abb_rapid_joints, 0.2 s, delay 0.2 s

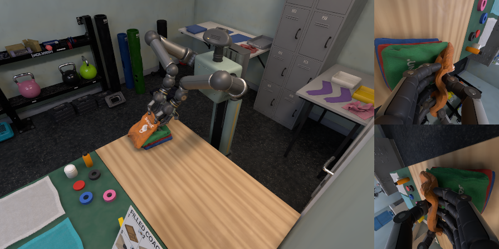R joints 125 20 -114 128 -66 -22 17, 539 -41 957, 65 11 -75, -76 7 -64, 5, tips 0 -16 145, 23 2 145, 0 7 147, -23 -1 146. L joints 128 23 -119 129 -58 -23 11, 544 55 952, 64 -15 -75, 76 4 65, 5, tips 0 17 145, 23 0 145, 0 -5 148, -23 2 145. Torso joints 626. Base. Camera 985 969 1824, -44 -61 -66, -82 56 3
T_ROB_R: MoveAbsJ [124.7,20.0,-113.6,127.7,-65.8,-21.7,17.5], vmax, fine, tool0;
T_ROB_R: g_MoveTo 5.1;
T_ROB_R: Set_thumb [0.0,-15.8,144.8];
T_ROB_R: Set_index [23.0,2.1,144.8];
T_ROB_R: Set_middle [0.0,7.0,147.4];
T_ROB_R: Set_ring [-23.0,-0.7,146.0];
T_ROB_L: MoveAbsJ [127.6,22.9,-119.3,128.9,-58.1,-22.8,11.4], vmax, fine, tool0;
T_ROB_L: g_MoveTo 4.6;
T_ROB_L: Set_thumb [0.0,17.2,144.5];
T_ROB_L: Set_index [23.0,-0.1,144.7];
T_ROB_L: Set_middle [0.0,-5.1,147.7];
T_ROB_L: Set_ring [-23.0,2.3,145.1];
Set_torso [626.0];
Set_base [0.0,0.0,0.0];

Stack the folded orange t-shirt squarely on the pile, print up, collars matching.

T_ROB_R: MoveAbsJ [124.3,15.7,-115.8,132.9,-68.1,-28.3,26.7], vmax, fine, tool0;
T_ROB_R: g_MoveTo 0.0;
T_ROB_R: Set_thumb [0.0,1.6,136.9];
T_ROB_R: Set_index [23.0,-1.9,142.9];
T_ROB_R: Set_middle [0.0,-5.1,142.1];
T_ROB_R: Set_ring [-23.0,-8.3,142.3];
T_ROB_L: MoveAbsJ [126.3,19.3,-120.7,134.1,-61.2,-30.4,20.0], vmax, fine, tool0;
T_ROB_L: g_MoveTo 0.1;
T_ROB_L: Set_thumb [0.0,0.8,137.4];
T_ROB_L: Set_index [23.0,3.9,142.8];
T_ROB_L: Set_middle [0.0,7.2,142.3];
T_ROB_L: Set_ring [-23.0,7.7,142.6];
Set_torso [624.6];
Set_base [-0.1,-0.2,0.0];
